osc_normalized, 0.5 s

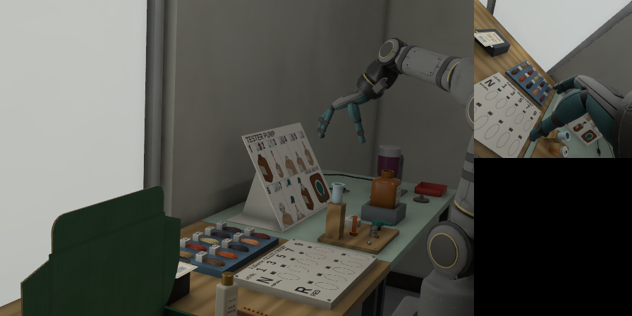R 368 -165 314, 0 0 -100, 100 0 0, 81, tips 13 -10 103, 18 89 104, 3 89 105. Base. Camera -80 1161 521, 47 -86 -19, -87 -48 5

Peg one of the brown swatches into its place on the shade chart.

[0.002, 0.000, -0.001, 0.000, 0.000, 0.000, -0.51, 0.000, 0.000, 0.000, -0.025, 0.000, 0.000, 0.008, -0.323, -0.245, 0.000, 0.000, 0.000]
